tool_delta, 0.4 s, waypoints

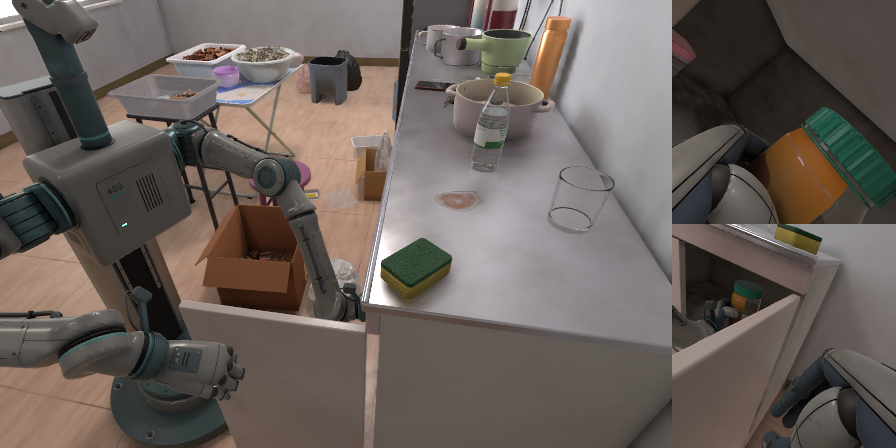R -206 586 374, 7 94 33, 99 -5 -9, 13, tips 15 31 122, 21 59 122, 4 58 123, -13 59 120, -28 62 108. L 186 685 566, 78 -3 -63, -63 2 -78, 81, tips 15 6 122, 20 -94 122, 3 -87 124, -12 -89 120, -28 -102 98. Camera 1317, -2 60 80, 100 3 0

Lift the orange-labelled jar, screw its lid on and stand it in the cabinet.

R524504509501500498487t502522492i500490497m500494498r500500500l500498500 L489496509500500500485t503455497i500517502m501520497r500507500
